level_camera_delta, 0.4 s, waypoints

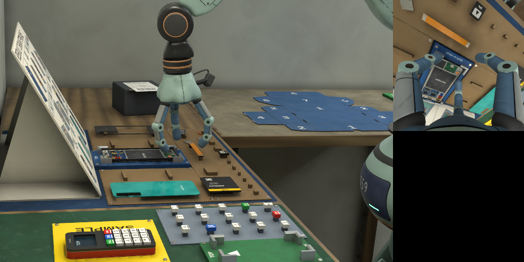R -11 388 1341, 10 99 5, 24 2 -97, 73, tips 0 -44 147, 39 22 146, -39 23 147. Base. Camera 435, 1 26 96, 100 -6 0

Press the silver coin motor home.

R509499509509501497502t500499500i500500500m500500500
